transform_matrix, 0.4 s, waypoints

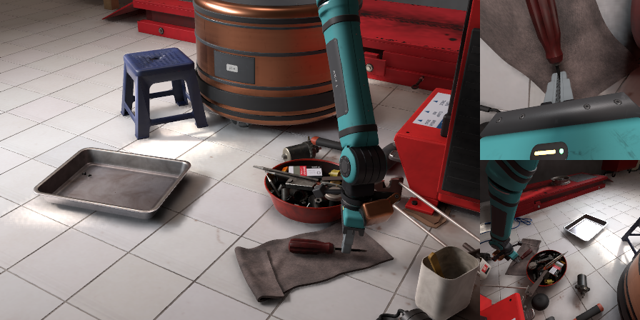R 93 951 30, 8 -2 -100, -34 -94 -1, 4. Camera 559 1918 836, -19 -86 -48, -98 22 -1
matrix: 0.938 -0.338 0.076 0.093 -0.338 -0.941 -0.019 0.951 0.078 -0.008 -0.997 0.030; gripper: 0.004

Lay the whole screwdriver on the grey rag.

matrix: 0.938 -0.339 0.072 0.093 -0.339 -0.941 -0.018 0.950 0.073 -0.007 -0.997 0.030; gripper: 0.044
